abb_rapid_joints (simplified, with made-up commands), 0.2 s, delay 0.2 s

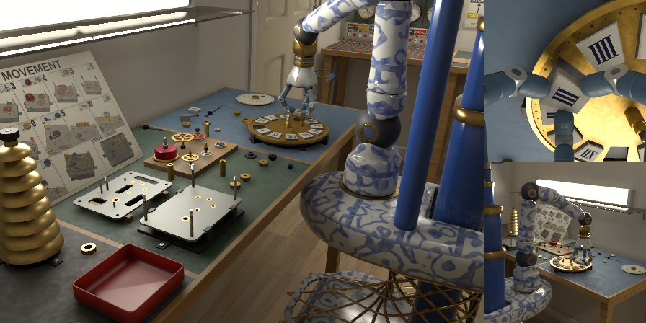R joints 11 -4 -18 125 -1 58 -117, 331 -155 828, 0 0 -100, 2 100 0, 29, tips 0 -22 132, 21 11 132, -20 10 132. Torso joints 320. Base. Camera -137 1118 1269, 42 -81 -41, -88 -47 2
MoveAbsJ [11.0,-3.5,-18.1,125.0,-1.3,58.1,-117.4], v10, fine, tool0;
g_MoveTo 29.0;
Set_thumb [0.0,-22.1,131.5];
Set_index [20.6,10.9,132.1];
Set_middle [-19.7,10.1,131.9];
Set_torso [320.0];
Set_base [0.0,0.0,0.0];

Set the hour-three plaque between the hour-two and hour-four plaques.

MoveAbsJ [11.1,-2.7,-18.2,126.2,-1.0,56.1,-117.6], v50, fine, tool0;
g_MoveTo 14.0;
Set_thumb [0.0,-17.6,130.0];
Set_index [9.1,5.9,125.6];
Set_middle [-8.2,7.1,125.4];
Set_base [-0.1,-0.1,0.0];
